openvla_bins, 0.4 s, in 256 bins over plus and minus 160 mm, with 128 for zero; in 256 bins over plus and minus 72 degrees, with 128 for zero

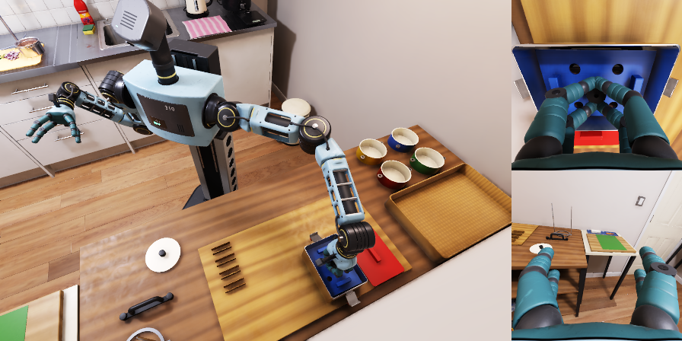R -711 -120 879, 16 85 -50, -96 3 -26, 112, tips 19 -66 131, 19 66 131, -19 66 131, -19 -66 131. L 251 298 792, 0 61 79, -37 -73 57, 0, tips 19 1 130, 19 -5 130, -19 -3 130, -19 3 130. Base. Camera 1706, -1 -62 -79

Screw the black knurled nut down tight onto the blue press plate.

128 128 128 128 128 128 255 128 128 128 128 128 128 128 128 128 128 128 128 128 127 126 128 114 109 41 128 147 131 128 108 134 128 107 134 128 149 134 128 128 128
